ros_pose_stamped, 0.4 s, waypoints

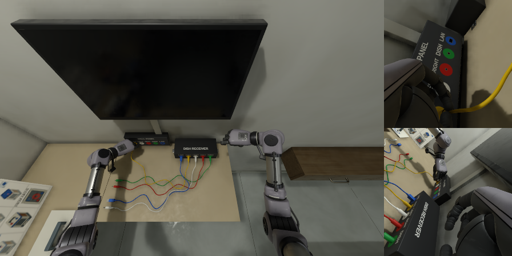R 552 -189 195, 30 27 -91, 8 95 30, 10, tips 16 29 108, 22 64 109, 5 43 74, -11 40 66, -27 38 60. L 601 376 50, 52 3 -85, -43 87 -24, 0, tips 13 -37 107, 21 -49 109, 5 -46 62, -12 -43 56, -28 -40 51. Base. Head 0 55. Camera 229 0 808, 57 0 -82, 0 -100 0
right_pose: {position: {x: 0.5522, y: -0.1888, z: 0.1948}, orientation: {x: 0.063, y: 0.976, z: 0.146, w: 0.146}}
right_gripper: {position: 0.0101}
right_thumb: {thumb_x: 0.0157, thumb_y: 0.0286, thumb_z: 0.1078}
right_index: {index_x: 0.0225, index_y: 0.0642, index_z: 0.1093}
right_middle: {middle_x: 0.0050, middle_y: 0.0432, middle_z: 0.0743}
right_ring: {ring_x: -0.0113, ring_y: 0.0397, ring_z: 0.0659}
right_little: {little_x: -0.0271, little_y: 0.0378, little_z: 0.0599}
left_pose: {position: {x: 0.6011, y: 0.3756, z: 0.0496}, orientation: {x: -0.249, y: 0.930, z: -0.055, w: 0.266}}
left_gripper: {position: 0.0000}
left_thumb: {thumb_x: 0.0131, thumb_y: -0.0370, thumb_z: 0.1072}
left_index: {index_x: 0.0211, index_y: -0.0494, index_z: 0.1090}
left_middle: {middle_x: 0.0050, middle_y: -0.0456, middle_z: 0.0623}
left_ring: {ring_x: -0.0118, ring_y: -0.0429, ring_z: 0.0560}
left_little: {little_x: -0.0277, little_y: -0.0399, little_z: 0.0509}
base: {forward: 0.0000, left: 0.0000, turn_left: 0.000}
head: {pan: -0.001, tilt: 0.959}

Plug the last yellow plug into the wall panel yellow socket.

right_pose: {position: {x: 0.5577, y: -0.1887, z: 0.1975}, orientation: {x: 0.062, y: 0.976, z: 0.147, w: 0.148}}
right_gripper: {position: 0.0107}
right_thumb: {thumb_x: 0.0152, thumb_y: 0.0289, thumb_z: 0.1088}
right_index: {index_x: 0.0224, index_y: 0.0640, index_z: 0.1094}
right_middle: {middle_x: 0.0050, middle_y: 0.0433, middle_z: 0.0740}
right_ring: {ring_x: -0.0116, ring_y: 0.0411, ring_z: 0.0646}
right_little: {little_x: -0.0270, little_y: 0.0377, little_z: 0.0591}
left_pose: {position: {x: 0.6011, y: 0.3756, z: 0.0536}, orientation: {x: -0.249, y: 0.927, z: -0.057, w: 0.274}}
left_thumb: {thumb_x: 0.0162, thumb_y: -0.0448, thumb_z: 0.1052}
left_index: {index_x: 0.0211, index_y: -0.0454, index_z: 0.1061}
left_middle: {middle_x: 0.0050, middle_y: -0.0441, middle_z: 0.0636}
left_ring: {ring_x: -0.0115, ring_y: -0.0421, ring_z: 0.0566}
left_little: {little_x: -0.0272, little_y: -0.0387, little_z: 0.0521}
base: {forward: 0.0002, left: 0.0005, turn_left: 0.000}
